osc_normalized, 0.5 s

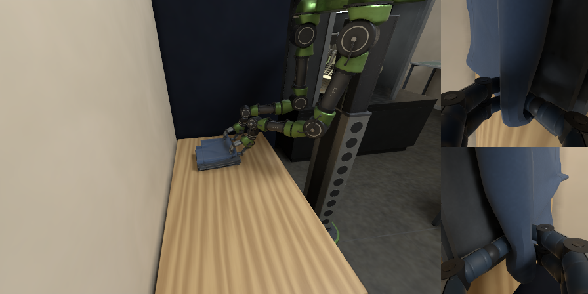R 524 -258 80, 81 7 -59, 59 5 81, 6, tips 0 -9 142, 12 13 146, -12 13 146. L 507 -62 80, 81 7 -59, -59 -5 -81, 5, tips 0 9 141, 12 -13 146, -12 -13 145. Base. Camera 663 993 761, -6 -86 -51, -99 10 -4

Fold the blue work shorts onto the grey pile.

[-0.013, 0.003, -0.028, 0.000, 0.000, 0.000, 1.00, 0.000, 0.000, 0.000, 0.000, 0.000, 0.000, 0.000, 0.000, 0.000, -0.015, 0.004, -0.029, 0.000, 0.000, 0.000, 1.00, 0.000, 0.000, 0.000, 0.000, 0.000, 0.000, 0.000, 0.000, 0.000, 0.000, 0.000, 0.000]
